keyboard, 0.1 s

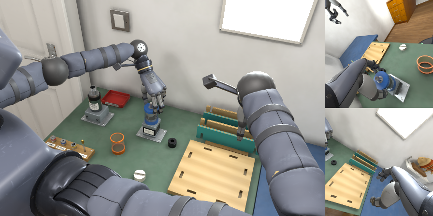R 225 520 550, 0 100 0, 49 0 87, 56, tips 15 12 124, 24 83 125, 6 82 125, -10 40 66, -21 39 60. L -33 702 855, 0 100 0, -59 0 81, 59, tips 15 -10 124, 24 -84 126, 6 -84 125, -10 -40 66, -22 -39 59. Base. Camera 849, 1 64 77, 100 -2 0

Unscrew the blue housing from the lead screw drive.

L> d1 x3 thumb 0 -2 0 index 0 2 0 middle 0 2 0
